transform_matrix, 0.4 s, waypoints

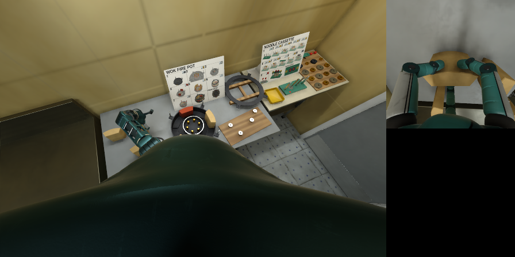R 477 320 97, 0 0 -100, -100 8 0, 40, tips 0 -23 149, 21 12 150, -33 19 152. Base. Camera 91 0 911, 41 -1 -91, -2 -100 0
matrix: -0.076 -0.997 -0.003 0.477 -0.997 0.076 0.004 0.320 -0.004 0.003 -1.000 0.097; gripper: 0.040; thumb: 0.000 -0.023 0.149; index: 0.021 0.012 0.150; middle: -0.033 0.019 0.152
base: 0.000 0.000 0.000

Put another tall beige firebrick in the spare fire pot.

matrix: -0.076 -0.997 0.003 0.477 -0.997 0.076 0.000 0.280 0.000 -0.003 -1.000 0.157; gripper: 0.026; thumb: -0.001 -0.006 0.141; index: -0.007 0.004 0.135; middle: 0.007 -0.005 0.129
base: 0.000 0.000 -0.001
